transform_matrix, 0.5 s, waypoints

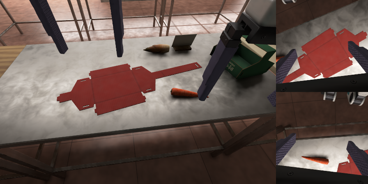R 330 -173 261, 0 0 -100, 0 100 0, 128. L 415 148 292, 0 0 -100, 0 100 0, 128. Base. Head 6 49. Camera 147 8 463, 65 7 -76, 10 -99 0
right matrix: -1.000 0.000 -0.001 0.330 0.000 1.000 0.002 -0.173 0.001 0.002 -1.000 0.261; gripper: 0.128
left matrix: -1.000 -0.002 -0.001 0.415 -0.002 1.000 -0.001 0.148 0.001 -0.001 -1.000 0.292; gripper: 0.128
base: 0.000 0.000 0.000
head: 0.102 0.863

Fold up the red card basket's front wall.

right matrix: -1.000 -0.001 0.000 0.330 -0.001 1.000 0.002 -0.173 0.000 0.002 -1.000 0.262
left matrix: -1.000 -0.002 0.000 0.415 -0.002 1.000 -0.001 0.148 0.000 -0.001 -1.000 0.293
base: 0.007 0.000 0.043
